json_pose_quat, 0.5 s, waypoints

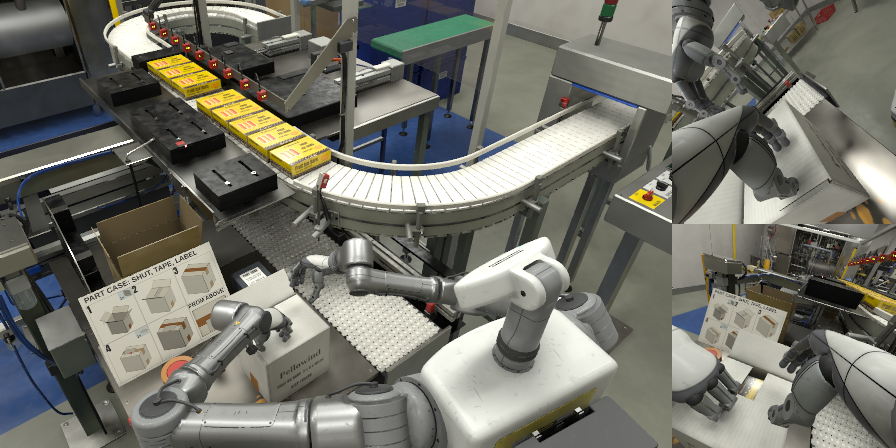R 657 134 317, 0 38 -93, 97 21 8, 60, tips 12 13 134, 25 88 135, 6 89 136, -11 89 132. L 598 252 222, 15 -1 -99, -21 98 -4, 50, tips 13 -18 134, 25 -83 136, 6 -84 135, -11 -85 131. Base. Camera -286 516 1362, 70 -36 -62, -45 -89 1
{"right": {"position": [0.657, 0.134, 0.317], "rotation": [0.120, -0.611, -0.768, -0.150], "gripper": 0.060, "thumb": [0.012, 0.013, 0.134], "index": [0.025, 0.088, 0.135], "middle": [0.006, 0.089, 0.136], "ring": [-0.011, 0.089, 0.132]}, "left": {"position": [0.598, 0.252, 0.222], "rotation": [0.075, -0.105, 0.992, -0.012], "gripper": 0.050, "thumb": [0.013, -0.018, 0.134], "index": [0.025, -0.083, 0.136], "middle": [0.006, -0.084, 0.135], "ring": [-0.011, -0.085, 0.131]}, "base": [0.000, 0.000, 0.000]}

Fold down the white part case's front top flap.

{"right": {"position": [0.772, 0.162, 0.312], "rotation": [0.119, -0.611, -0.767, -0.153], "thumb": [0.012, 0.013, 0.133], "index": [0.025, 0.089, 0.135]}, "left": {"position": [0.598, 0.252, 0.220], "rotation": [0.074, -0.105, 0.992, -0.015]}}
